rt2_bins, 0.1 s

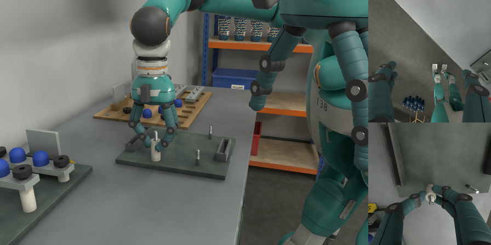R 541 -122 906, -1 0 -100, -76 65 1, 10, tips 0 -14 145, 12 13 146, -12 13 146. L 507 232 1076, 0 0 -100, 0 -100 0, 126, tips 0 75 145, 12 -74 147, -12 -74 147. Base. Camera 736 435 1180, -40 -84 -36, -91 42 2

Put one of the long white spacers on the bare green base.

0 128 128 131 128 128 128 230 128 127 128 128 129 128 128 129 128 128 128 128 128 128 128 0 128 128 128 128 128 128 128 128 128 128 128 128
